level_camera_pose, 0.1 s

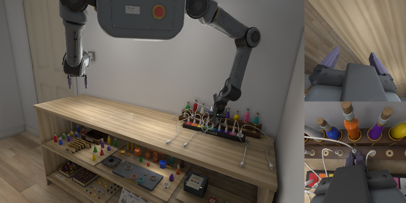R 423 426 1082, 22 80 56, 93 0 -37, 10. L -510 273 1264, 0 100 0, 98 0 21, 94. Base. Camera 479, 1 28 96, 100 -3 0
R606606520522580556593500463010 L373568566500600500598500521094 B500500500

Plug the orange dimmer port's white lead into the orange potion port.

R605609519516581556596500472000 L372568566500600500598500521094
